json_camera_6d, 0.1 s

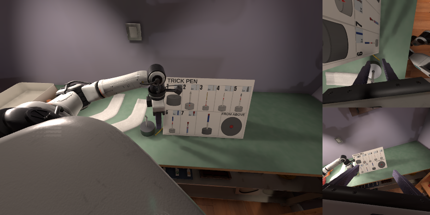R 310 23 50, 3 -13 99, 90 43 3, 128. L -15 74 601, 1 73 68, 12 68 -72, 44. Head 46 43. Camera 555, 0 -73 -68
{"right": {"position": [0.310, 0.023, 0.050], "rotation": [0.430, -0.893, -0.131, 0.902, 0.430, 0.030], "gripper": 0.128}, "left": {"position": [-0.015, 0.074, 0.601], "rotation": [0.993, -0.085, 0.080, 0.117, 0.679, -0.724], "gripper": 0.044}, "head": [0.807, 0.753]}

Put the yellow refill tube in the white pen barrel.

{"right": {"position": [0.310, 0.023, 0.050], "rotation": [0.430, -0.893, -0.131, 0.902, 0.430, 0.031], "gripper": 0.128}, "left": {"position": [-0.015, 0.077, 0.603], "rotation": [0.994, -0.075, 0.084, 0.113, 0.680, -0.725], "gripper": 0.044}, "head": [0.807, 0.753]}
